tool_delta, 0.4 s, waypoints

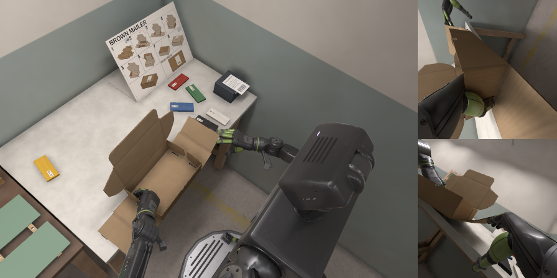R 182 1029 643, -76 65 8, -64 -76 6, 96, tips 15 -10 124, 21 103 125, 4 103 125, -13 104 122, -28 102 103. L -125 1062 400, -59 71 38, -56 -3 -82, 0, tips 18 -39 124, 24 -51 124, 4 -51 125, -12 -49 120, -27 -50 108. Base. Camera 1883, 11 83 55, 99 -13 0

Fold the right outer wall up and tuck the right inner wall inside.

R499501501500500500500t500500500i500500500m501501501r500500500l500500501 L511503506499503501500t502469484i496514493m501509495r500500500l500500500 B500500500
